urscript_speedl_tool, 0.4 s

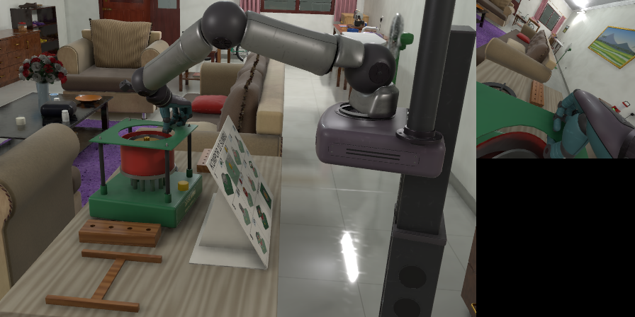R -177 445 1462, 12 97 22, 44 -25 86, 6, tips 16 16 108, 19 29 94, 6 44 74, -9 31 94, -21 39 59. Base. Camera 666, 1 35 94, 100 -3 0

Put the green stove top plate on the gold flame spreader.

speedl(in_tool([0.000, 0.000, 0.000, 0.00, 0.00, 0.00]), a=5)
rq_move(242)
set_thumb([0.000, 0.000, 0.000])
set_index([0.000, -0.003, -0.017])
set_middle([0.000, 0.000, 0.000])
set_ring([0.003, -0.017, -0.031])
set_little([0.000, 0.000, 0.000])
set_base([0.000, 0.000, 0.000])
